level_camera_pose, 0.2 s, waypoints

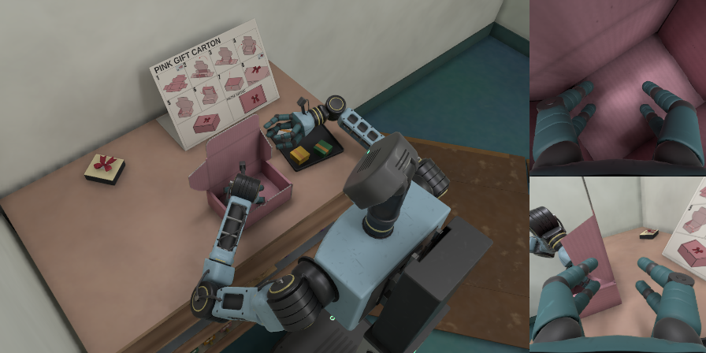R 47 1141 1034, -89 12 -45, -42 21 88, 52, tips 19 -34 131, 19 34 131, -19 34 131, -19 -34 131. L -46 1245 872, -5 87 48, 100 0 10, 64, tips 19 40 131, 19 -40 131, -19 -41 131, -19 41 131. Base. Camera 2072, 1 79 61, 100 -2 0
R512785508411512455458521588052t500500500i500500500m500500500r500500500 L489811468495587548600500510064t500500500i500500500m500500500r500500500 B500500500

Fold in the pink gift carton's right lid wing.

R512785509412512455458521588052 L489814469495587548600500510064t500500499m500503500r500504501
